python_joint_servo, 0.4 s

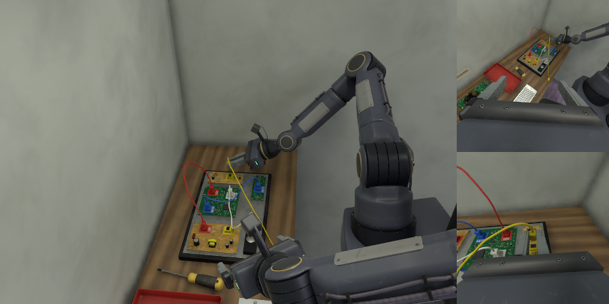R joints 103 55 51 109 -47 -21 149, 406 -572 875, 85 -23 -47, -26 -97 0, 14. L joints -9 11 -5 107 38 57 93, 429 61 1166, 14 -78 -61, -96 -27 13, 110. Torso joints 565. Base. Camera 496 543 1778, -6 -79 -61, -99 12 -5
right.servo_j([1.804, 0.967, 0.897, 1.898, -0.822, -0.367, 2.604])
right.gripper.move(0.014)
left.servo_j([-0.166, 0.184, -0.081, 1.867, 0.670, 0.993, 1.617])
left.gripper.move(0.110)
torso.move(0.565)
base.move(0.000, 0.000, 0.000)

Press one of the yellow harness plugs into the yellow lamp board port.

right.servo_j([1.796, 0.999, 0.875, 1.892, -0.827, -0.387, 2.582])
right.gripper.move(0.000)
